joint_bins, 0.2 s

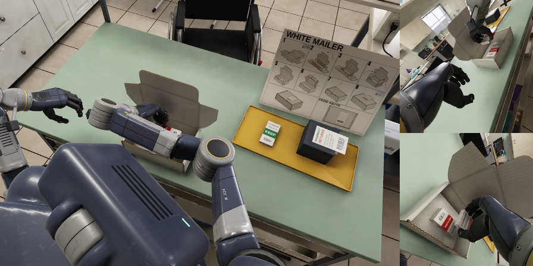R joints -37 83 -76 53 34 -109 66, 442 194 971, 3 -39 -92, 100 6 1, 44, tips 15 19 124, 20 78 125, 4 78 125, -12 73 122, -27 75 110. L joints 86 48 -30 92 86 -110 -52, 364 450 995, 20 -17 -97, -74 62 -26, 33, tips 15 -22 124, 21 -71 125, 4 -71 125, -13 -71 122, -27 -73 109. Torso joints 549. Base. Camera 11 -109 1753, 51 17 -84, 37 -93 4

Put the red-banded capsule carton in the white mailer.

117 129 129 110 126 134 127 79 128 128 128 128 128 128 128 128 128 128 128 128 128 128 128 128 128 128 129 128 128 129 88 128 128 128 128 128 128 128 128 128 128 128 128 128 128 128 128 128 128 128
